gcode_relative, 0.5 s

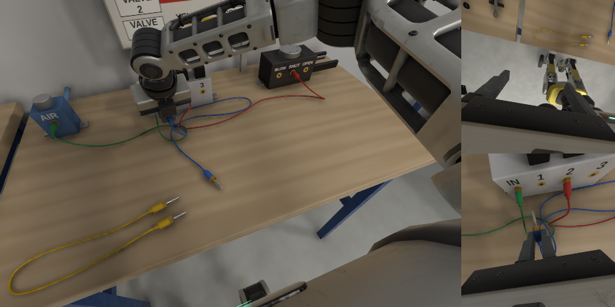R 547 -15 74, 37 3 -93, 8 -100 0, 14. L 199 277 351, 0 0 -100, 0 -100 0, 110. Base. Head -20 52. Camera 111 -26 432, 58 -21 -78, -34 -94 0

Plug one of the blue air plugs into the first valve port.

T1 G91 G1 X21.0 Y-0.8 Z-9.3 A0.0 B0.0 C-3.4 S0.0
